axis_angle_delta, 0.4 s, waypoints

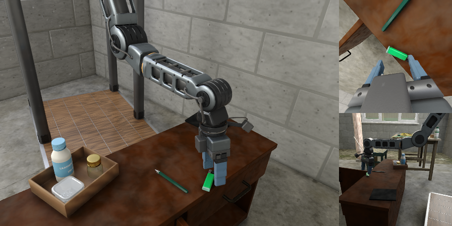R 885 105 42, 18 4 -98, -94 29 -16, 70. Camera 1263 -293 528, -73 47 -50, 51 86 5

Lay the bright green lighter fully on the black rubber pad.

position: -0.1 -0.2 -0.1; rotation: -0.48 0.07 0.88 16.6; gripper: 5.6
